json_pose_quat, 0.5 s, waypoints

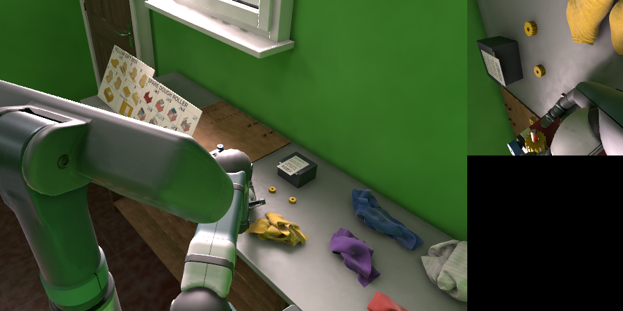R 570 -491 972, 80 -49 35, 10 -46 -88, 25, tips 15 19 124, 15 74 125, 6 44 74. Base. Camera -289 180 1890, 66 -46 -59, -56 -83 2
{"arm": {"position": [0.570, -0.491, 0.972], "rotation": [0.273, -0.360, 0.442, -0.775], "gripper": 0.025, "thumb": [0.015, 0.019, 0.124], "index": [0.015, 0.074, 0.125], "middle": [0.006, 0.044, 0.074]}, "base": [0.000, 0.000, 0.000]}

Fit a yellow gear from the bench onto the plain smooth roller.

{"arm": {"position": [0.525, -0.527, 0.972], "rotation": [0.140, -0.572, 0.376, -0.715], "thumb": [0.015, 0.018, 0.124], "index": [0.015, 0.075, 0.125]}}
